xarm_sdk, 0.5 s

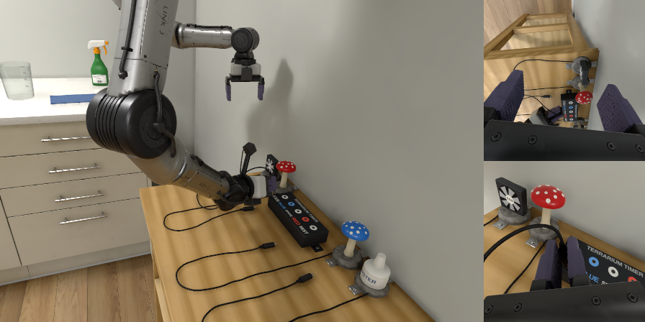R 301 -286 926, 97 -4 -23, 6 -91 40, 12. L 445 -37 1091, 1 -8 -100, 79 -61 6, 94. Base. Camera -323 -729 1375, 67 59 -45, 69 -72 8
right.set_servo_cartesian([301.3, -285.8, 926.2, 120.3, -62.3, 60.5])
right.set_gripper_position(105)
left.set_servo_cartesian([444.8, -36.8, 1090.9, 176.6, 3.5, 52.2])
left.set_gripper_position(850)
base.move(0.0, 0.0, 0.0)

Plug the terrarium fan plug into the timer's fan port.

right.set_servo_cartesian([335.7, -310.6, 916.9, 167.2, -82.2, -8.7])
right.set_gripper_position(0)
left.set_servo_cartesian([445.0, -36.9, 1090.9, 176.6, 3.5, 52.2])
base.move(-0.1, -0.2, 0.0)
